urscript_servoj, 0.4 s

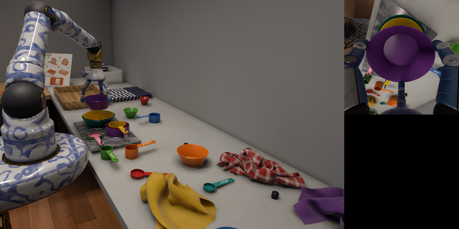R joints -73 39 -31 84 19 64 38, 381 408 163, 1 -5 -100, 100 1 1, 134, tips 0 -78 147, 64 36 147, -64 36 147. Torso joints 578. Base. Camera 61 -807 503, 50 80 -33, 85 -52 4
servoj([-1.2785, 0.6853, -0.5497, 1.4590, 0.3332, 1.1242, 0.6693])
rq_move(15)
set_thumb([0.000, -0.078, 0.147])
set_index([0.064, 0.036, 0.147])
set_middle([-0.064, 0.036, 0.147])
set_torso([0.578])
set_base([0.000, 0.000, 0.0000])

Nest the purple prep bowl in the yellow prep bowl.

servoj([-1.2725, 0.7078, -0.5371, 1.4750, 0.3427, 1.0859, 0.6647])
rq_move(42)
set_thumb([-0.001, -0.072, 0.148])
set_index([0.058, 0.032, 0.148])
set_middle([-0.056, 0.029, 0.149])
